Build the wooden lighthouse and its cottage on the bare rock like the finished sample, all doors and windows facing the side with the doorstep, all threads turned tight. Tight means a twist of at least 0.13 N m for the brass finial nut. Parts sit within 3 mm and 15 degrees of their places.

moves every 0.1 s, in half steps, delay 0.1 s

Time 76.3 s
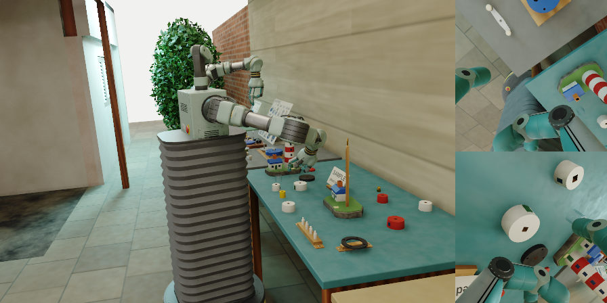C514 R583639685481581555473442577077t500526604i549528647m451528647e564570592 L538568831500600500600501509076t500474604i549472647m451472646e468519832

B502496522
Rt500500502 Lt500500502 B501497514
Lt500500501 B501499507
Rt500500498 Lt500500498
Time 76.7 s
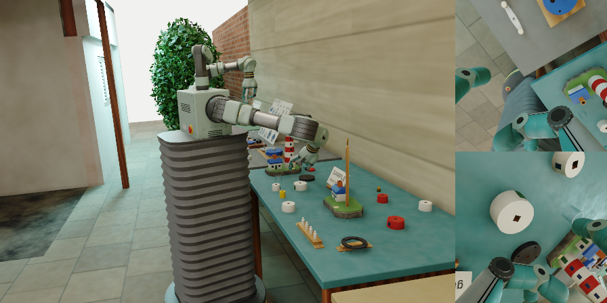C514 R585639690478581554469442575077t500526606i549528647m451528647e570570596 L532568834500600500599501513076t500473606i549472647m451472646e462519831

Rt500500497 Lt500500497
hold
hold
hold
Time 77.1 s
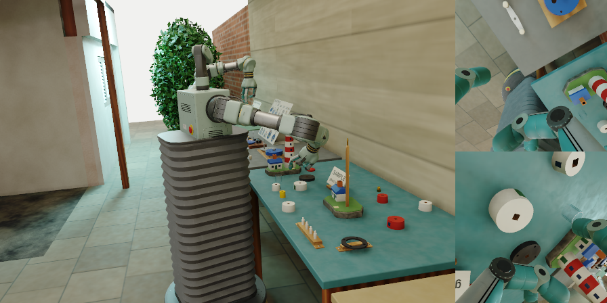C514 R585639690478581554469442575077t500526603i549528647m451528647e570570597 L532568834499600500599501513077t500473604i549473647m451472646e463519832

Rt500500501
Lt500500501 E489500
E466499
Rt500500502 Lt500500501 E436498
Lt500500502 E404497
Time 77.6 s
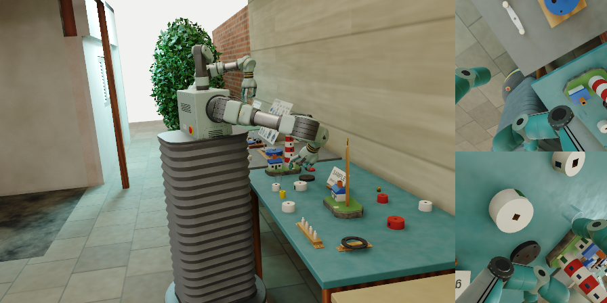C514 R585639690478581554469442575077t500526604i549528647m451528647e570570596 L532568834499600500599501513077t500473605i549473647m451472646e463519832

Rt500500502 E377497
Lt500500502 E355496
Rt500500498 E341496
Rt500500497 Lt500500498 E335496
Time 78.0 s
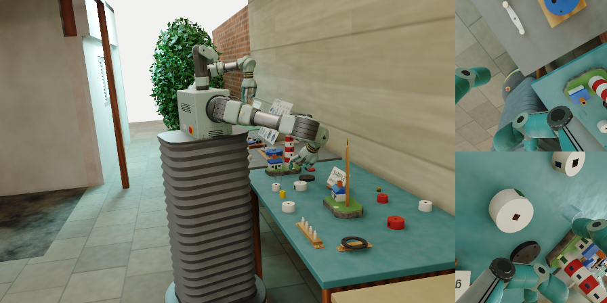C514 R585639690478581554469442575077t500526606i549528647m451528647e570570596 L532568834499600500599501513077t500473607i549473647m451472646e463519832

Lt500500497 E339496
E351496
E372496
E399497
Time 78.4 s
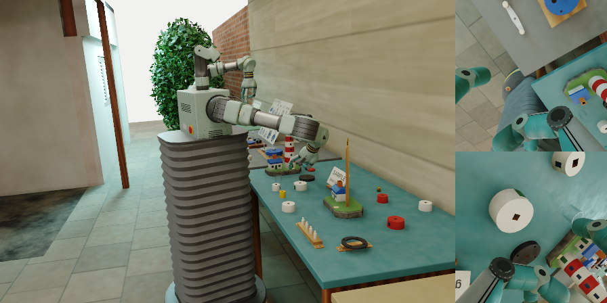C514 R585639690478581554469442575077t500526603i549528647m451528647e570570596 L532568834499600500599501513077t500473604i549472647m451472646e463519832

Rt500500501 E431498
Lt500500501
Rt500500502
Rt500500502 Lt500500502
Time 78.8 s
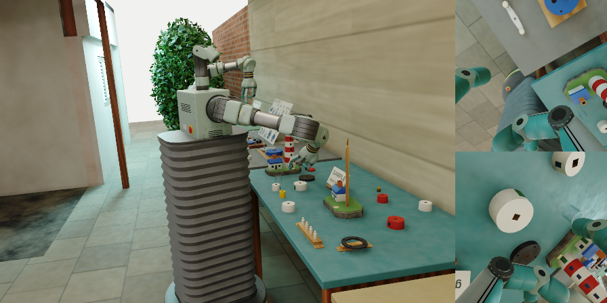C514 R585639690478581554469442575077t500526605i549528647m451528647e570570596 L532568834499600500599501513077t500473605i549473647m451472646e463519832

Rt500500502 Lt500500502
Lt500500502
Rt500500498
Rt500500497 Lt500500498
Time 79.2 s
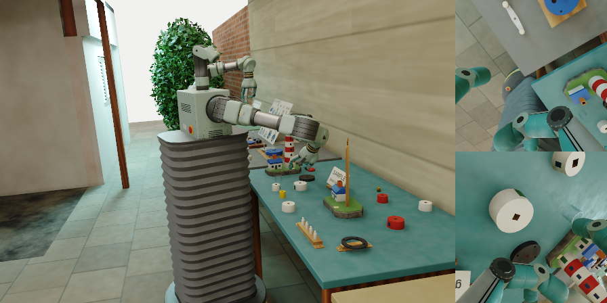C514 R585639690478581554469442575077t500526605i549528647m451528647e570570596 L532568834499600500599501513077t500473607i549473647m451472646e463519832

R497510497503502501500 Lt500501497
R495536491505508502500
R493562488507512502500
R493574488505512502500t500500501
R495562491
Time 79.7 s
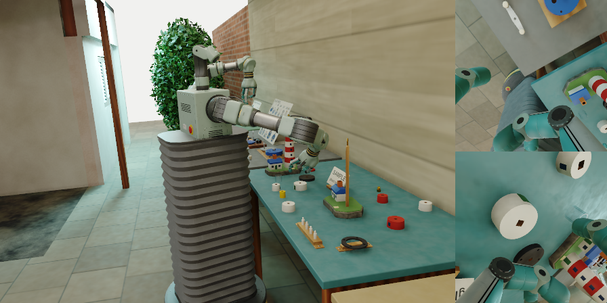C514 R584647689480579558474439575077t500526604i549528647m451528647e568575595 L532568834499600500599501513076t500474604i549473647m451472646e463519832

R497536497503504501500 Lt500499501
Rt500500502
Lt500499501
Rt500500502 Lt500500502
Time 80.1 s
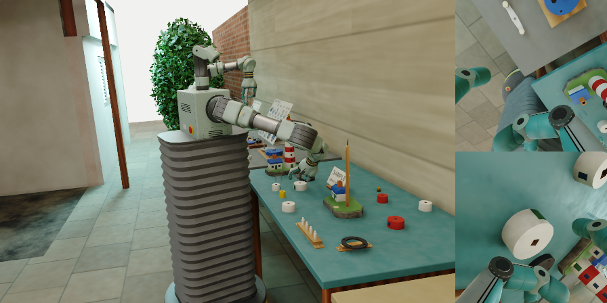C514 R584652689481579559476438575077t500526606i549528647m451528647e567577596 L533568834499600500599501513077t500473605i549473647m451472646e463519832

Lt500500501
R497508499t500500498 Lt500501498
R497528499t500500497
R498544501
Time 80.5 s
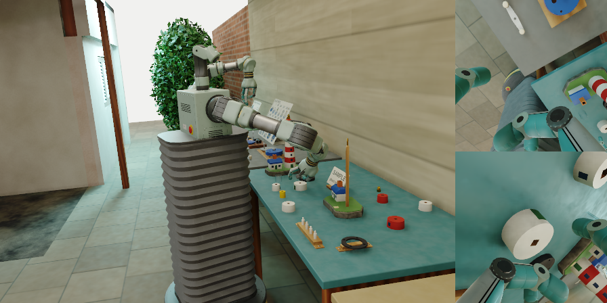C514 R584653689481579559476438575077t500526605i549528647m451528647e567578596 L532568834499600500599501513076t500474605i549473647m451472646e463519832

R498548501 Lt500500499
R498538501499500498500
R497522499
Rt500500501 Lt500500501
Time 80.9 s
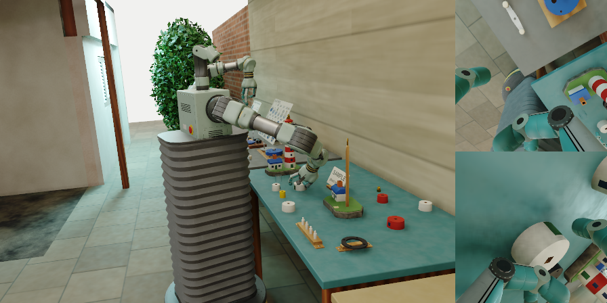C514 R584661689481579559475438575077t500526604i549528647m451528647e568582598 L533568834499600500599501513076t500474603i549473647m451472646e463519832

hold
R497498499t500500502 Lt500500502
hold
Rt500500502i483491500m517491500 Lt500500502
Rt500500501i484491500m516491500 Lt500499502
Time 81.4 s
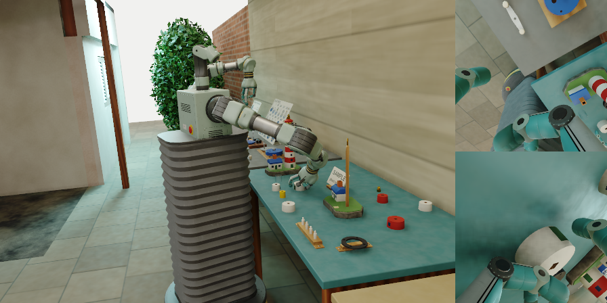C514 R584662689481579558475439575076t500526606i549528647m451528647e567582598 L532568834499600500599501513076t500474605i549473647m451472646e463519832

Rt500499496i485492500m515492500
Rt500496500i486492500m514492500 Lt500500497
Rt500496500i485493499m515493499
Rt500499498
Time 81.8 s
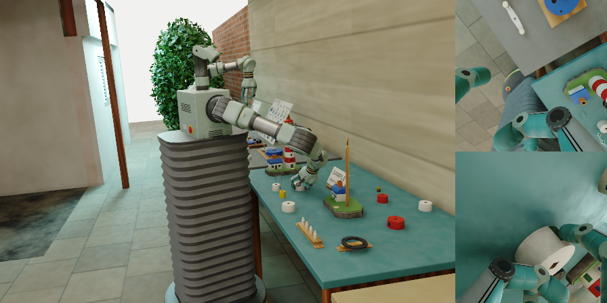C514 R584661689481579559475438575056t500524604i537520648m463520648e567582598 L532568834499600500599501513077t500473605i549473647m451472646e463519832

Rt500502498i486495498
Ri486496498m514496498
Rt500502501
Lt500500501
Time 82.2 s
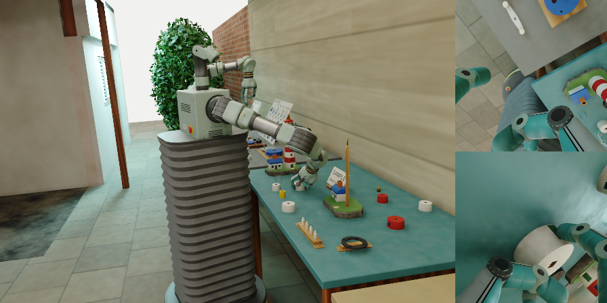C514 R584661689481579559475438575057t500526604i537519649m463519649e567582598 L532568834499600500599501513076t500474605i549472647m451472646e463519832

hold
Lt500500502
hold
Lt500500502
R499488498 Lt500500502
R499462498 Lt500500501
R500424494 Lt500500498
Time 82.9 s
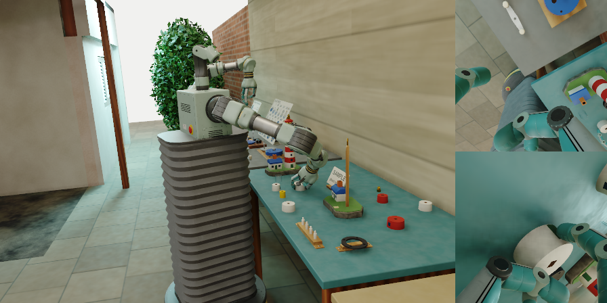C514 R584658689481579558475439575056t500526604i537517649m463518649e567581597 L533568834499600500599501513076t500474607i549473647m451472646e463519832

R502386489500502500500 Lt500500497
R506366476500504500500
R510358460500506500500
R516362445500508500500
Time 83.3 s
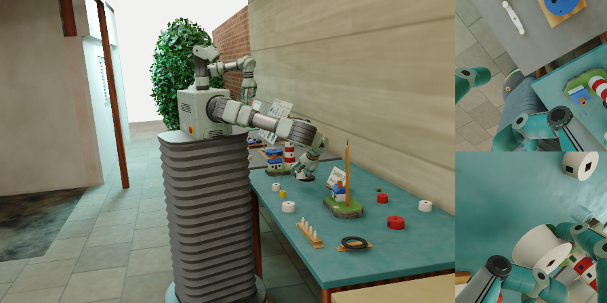C514 R585639685483579559477439576055t500526604i537517649m463517649e565570590 L532568834499600500599501513076t500474604i549472647m451472646e463519832

R520366435501510502500
R524370427501510502500 Lt500500501
R527372424500510500500
R527376419500510500500 Lt500500501
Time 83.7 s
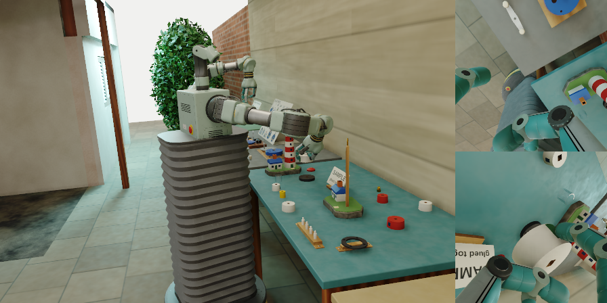C514 R590616673486579560482439577056t500526604i537517649m463517649e557560581 L532568834499600500599501513076t500473605i549473647m451472646e463519832

R528380415500512500500 Lt500500501
R530384410500512500500 Lt500500502
R532388404500512500500 Lt500500501
R535394399500512500500 Lt500500498
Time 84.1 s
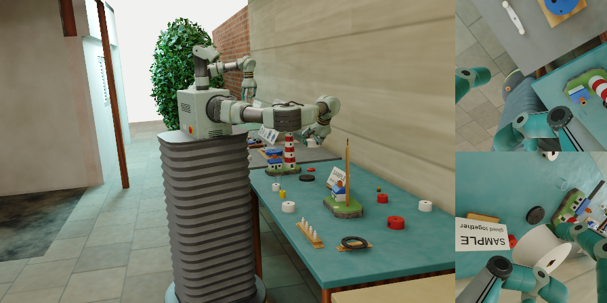C514 R596596657491579560487439578055t500526604i537517649m463517649e549555574 L532568834499600500599501513076t500474607i549473647m451472646e463519832

R537402394500512500500
R539410387500512500500
R541420382500512500500
R543432377500512500500
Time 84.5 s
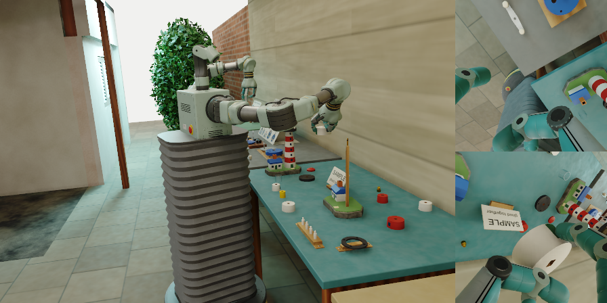C514 R603580638495579561493439579056t500526604i537517649m463517649e545552571 L533568834499600500599501513076t500474604i549473647m451472646e463519832

R546448372500512500500
R546464372500510500500 Lt500500501
R542480379500510500500
R535504401498508501500 Lt500500501
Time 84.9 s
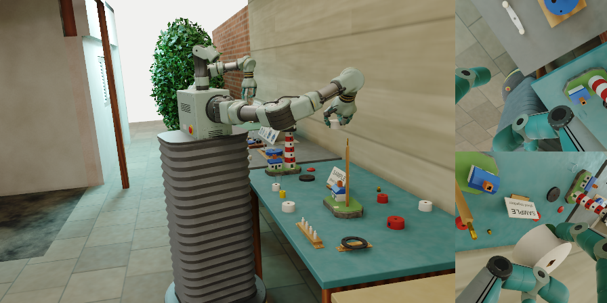C514 R612572613500578563499437578055t500526604i537517649m463517649e546551572 L533568834499600500599501513077t500473605i549472647m451472646e463519832

R523532431 Lt500500502
R513544461497504499500
R504532483497502499500
Lt500500498
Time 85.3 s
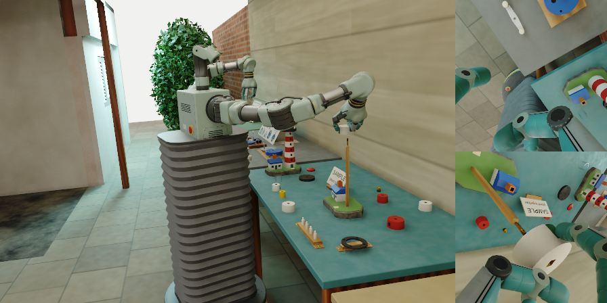C514 R615578606501578562501438578055t500526604i537517649m463517649e547552572 L533568834499600500599501513076t500474607i549473647m451472646e463519832

Lt500500497
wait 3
Lt500500501
R497496503
R496496506 Lt500500501
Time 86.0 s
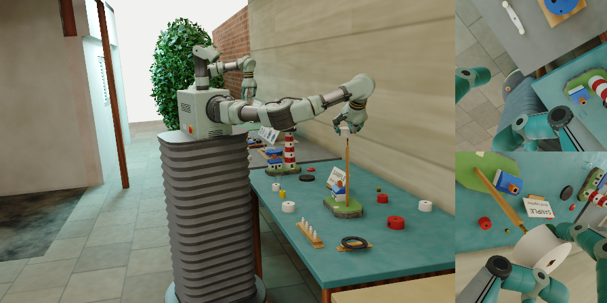C514 R615578606501579562501438579055t500526604i537517649m463517649e547552572 L533568834499600500599501513077t500473604i549473647m451472646e463519832

Lt500500501
Lt500500502
Lt500500502
hold
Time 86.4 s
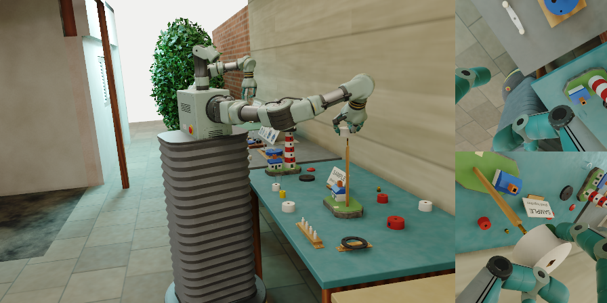C514 R615578607501579561501439579055t500526604i537517649m463517649e546552572 L533568834499600500599501513077t500473606i549472647m451472646e463519832

R497498499 Lt500500498
R497508499503500501500
R497522499504500500500
R497536499504500500500
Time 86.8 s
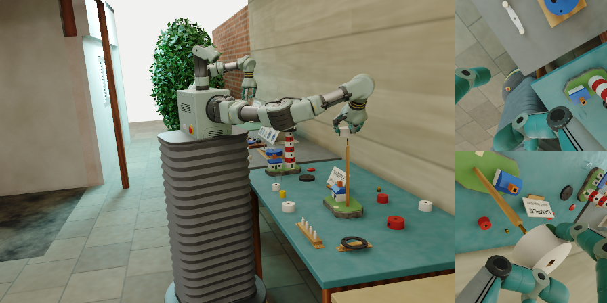C514 R615579607501578562501438578055t500526604i537517649m463517649e546552572 L533568834499600500599501513077t500473605i549473647m451472646e463519832

R497542499
R496544501502502499500
R496546501 Lt500500501
R496552501
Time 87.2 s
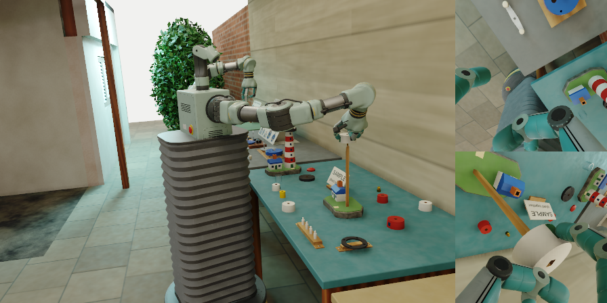C514 R615588607501577564501436577055t500526604i537517649m463517649e544553571 L533568834499600500599501513077t500473605i549473647m451472646e463519832

R496560500500500500500 Lt500500501
R498586501 Lt500500502
R498612501 Lt500500502
R498632501 Lt500500501
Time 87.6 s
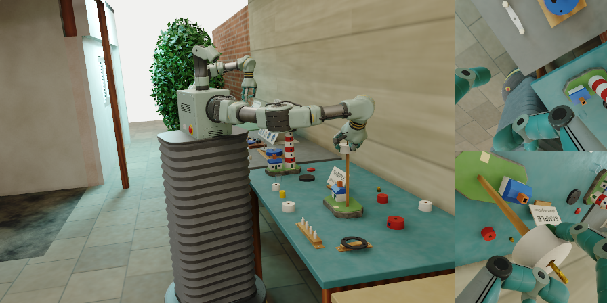C514 R615603607501577564501436577055t500526604i537517649m463517649e544555570 L533568834499600500599501513077t500473607i549473647m451472646e463519832

R498640501 Lt500500497
R498644501
R496644501 Lt500501497
R497642499
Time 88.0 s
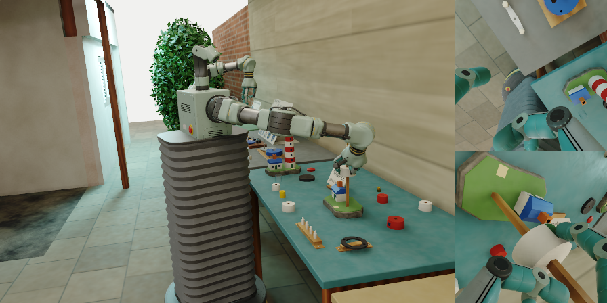C514 R615628607501577564501436577055t500526604i537517649m463517649e548561573 L533568834499600500599501513076t500473604i549473647m451472646e463519832

R497636499
R497616499
R496588501 Lt500500501
R496550501
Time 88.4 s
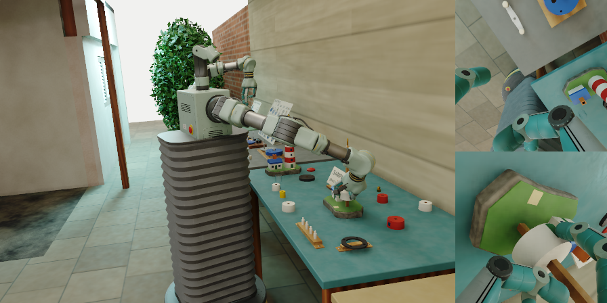C514 R615648607501577564501436577055t500526604i537517649m463517649e553571579 L533568834499600500599501513076t500474603i549472647m451472646e463519832

R496522501 Lt500499502
hold
Lt500499502
Lt500500501
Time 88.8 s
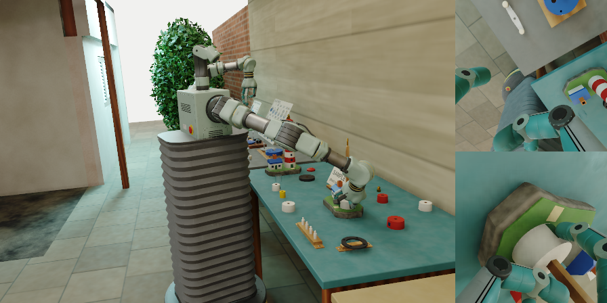C514 R615653606501577564501436577055t500526604i537517649m463517649e554573580 L533568834499600500599501513077t500473606i549472647m451472646e463519832

Rt500501504i506504500m493504500 Lt500501498
Ri518510500m482510500
Ri519511500m481511500
Ri515510498m485510498 Lt500500499
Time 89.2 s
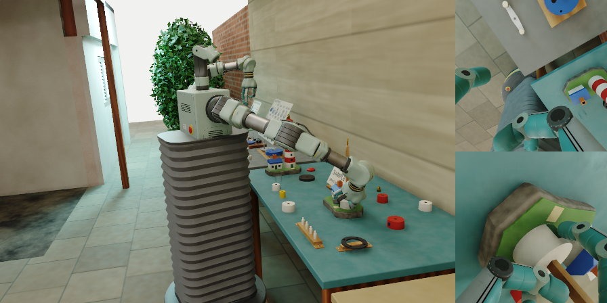C514 R615653607501577564501436577071t500527608i546523649m453523649e554573580 L533568834499600500599501513076t500474604i549473647m451472646e463519832

Ri501503498m500503498
Ri495500498m506500498
Ri493499499m507498499 Lt500500501
Rt500499497i495499499
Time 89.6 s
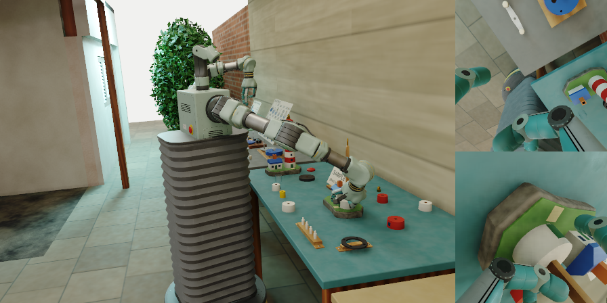C514 R615653607501577564501436577079t500527608i551527647m450528647e554573580 L533568834499600500599501513076t500474603i549473647m451472646e463519832

Lt500500502
Rt500499497m501500500
Rt500499497 Lt500500502
hold
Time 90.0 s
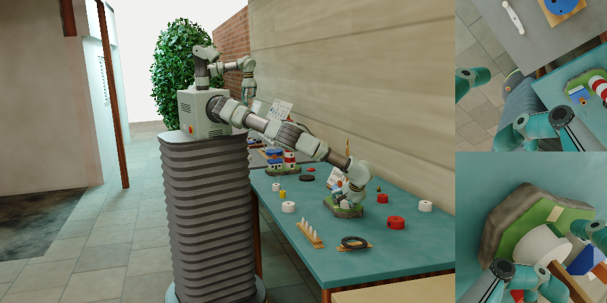C514 R615653607501577564501436577074t500526604i547527647m452527647e554573580 L533568834499600500599501513076t500474606i549473647m451472646e463519832

Rt500500499 Lt500500498
Lt500500497
R497494497
R497476469t500500501
R497454435
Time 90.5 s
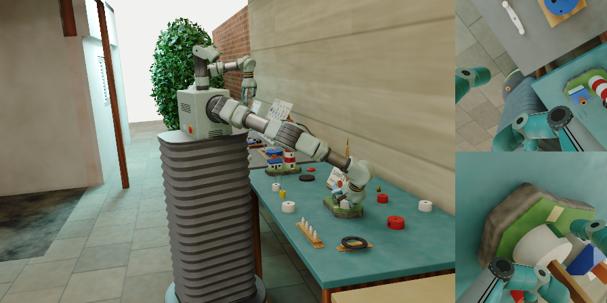C514 R615653606501577564501436577074t500526603i547527647m452527647e554573580 L533568834499600500599501513076t500474603i549473647m451472646e463519832

R496428403t500500502
R495408397 Lt500500501
R495388431500498500500t500500502
R499374481498496501500t500501502 Lt500500502
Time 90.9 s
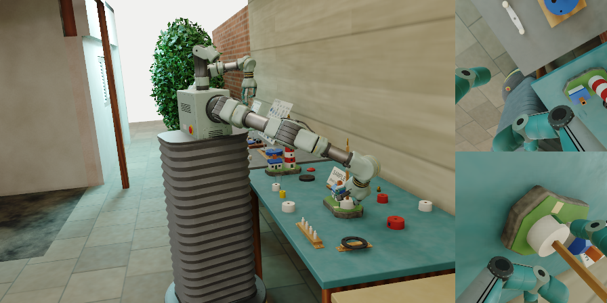C514 R615641590501577564501436577074t500526605i547527647m452527647e554568579 L533568834499600500599501513076t500474604i549472647m451472646e463519832

R501370530498494501500t500501502 Lt500500502
R501380553 Lt500500502
R498416546497496499500t500500498
R499456526 Lt500500498
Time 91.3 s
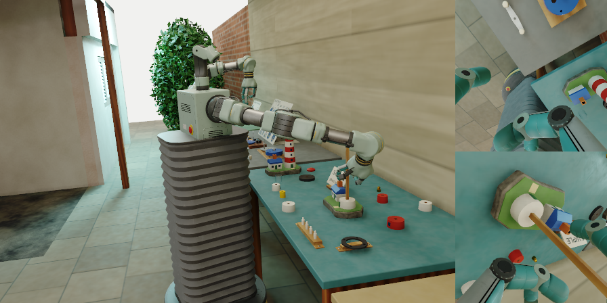C514 R616618595499578562499438578075t500527607i547527647m452527647e548559573 L532568834499600500599501513076t500474606i549472647m451472646e463519832

Rt500499498 Lt500500497
R499496503
hold
Rt500500501
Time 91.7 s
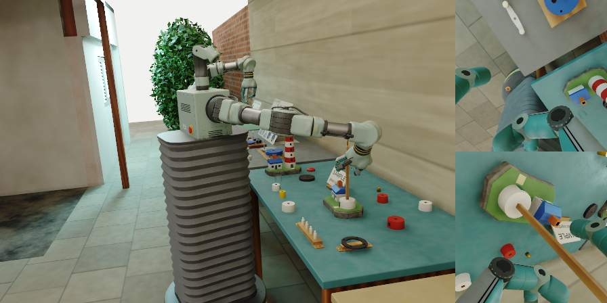C514 R616617596499578562499438578074t500526605i547527647m452527647e548559573 L533568834499600500599501513076t500474604i549472647m451472646e463519832

Lt500500501 B498497502
Rt500500502 B494491507
Lt500500501 B489483512
Rt500500502 Lt500500502 B485476517
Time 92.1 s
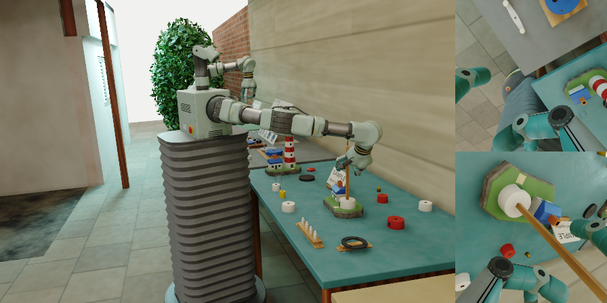C514 R617616596498579562497438579074t500526607i547527647m452527647e549559570 L529568832499600499599501515076t500474604i549473647m451472646e459519827

B481469521
Rt500500498 Lt500500502 B477463526
Rt500500497 B473457530
Rt500500497 Lt500500498 B470452533
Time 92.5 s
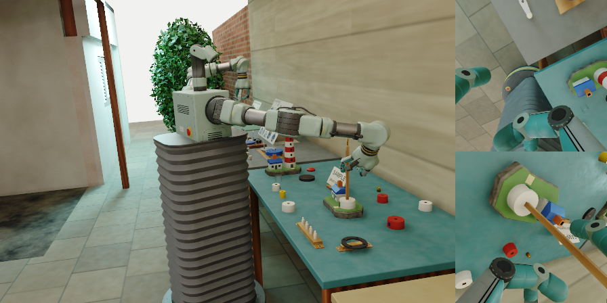C514 R621617589494578562492438578074t500526606i547527647m452527647e556558559 L519568820500600500598501521076t500474607i549473647m451472646e447519809

Lt500500497 B468448536
B466444539
Rt500500501 B464441541
B463439542
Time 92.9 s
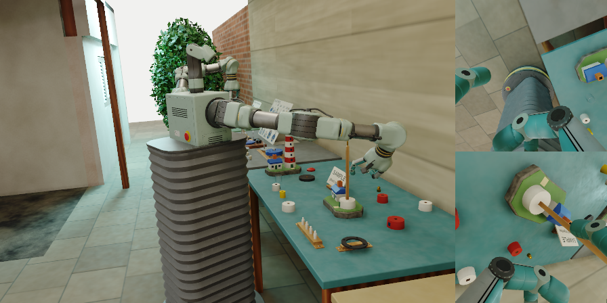C514 R628617581488578561484438577074t500527604i547527647m452527647e568559543 L502568799500600499595501532076t500474604i549473647m451472646e432519779

Rt500500502 B462438543
Lt500500501 B462438544
Rt500500502 B463438543
Lt500500502 B464440541
